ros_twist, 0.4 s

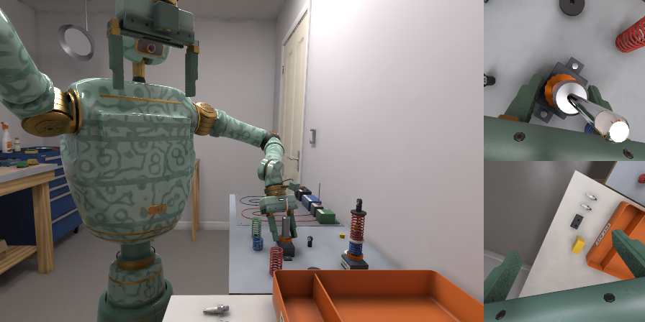R 451 -169 1304, 0 0 -100, 11 99 0, 110. L 432 261 915, 43 -19 -88, -40 -92 0, 54. Base. Camera 856 -404 1242, -67 73 -13, 73 68 3

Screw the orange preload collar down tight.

right_twist: {linear: {x: 0.000, y: 0.000, z: 0.000}, angular: {x: 0.00, y: 0.00, z: 0.00}}
right_gripper: {position: 0.110}
left_twist: {linear: {x: 0.003, y: 0.004, z: 0.001}, angular: {x: -0.01, y: 0.01, z: 2.02}}
left_gripper: {position: 0.054}
cmd_vel: {linear: {x: 0.000, y: 0.000}, angular: {z: 0.000}}
